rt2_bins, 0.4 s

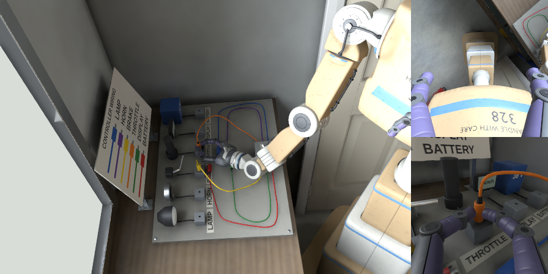R 263 -655 923, 8 -98 -16, -100 -9 2, 6, tips 0 -12 145, 0 11 145. L 284 0 1446, 0 0 -100, 0 -100 0, 126, tips 0 75 146, 0 -74 147. Base. Camera 851 -1 2090, -42 -45 -79, -63 77 -10

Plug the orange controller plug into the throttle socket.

0 128 129 125 128 128 128 255 128 128 128 128 128 128 128 128 128 128 128 128 0 128 128 128 128 128 128 128 128 128
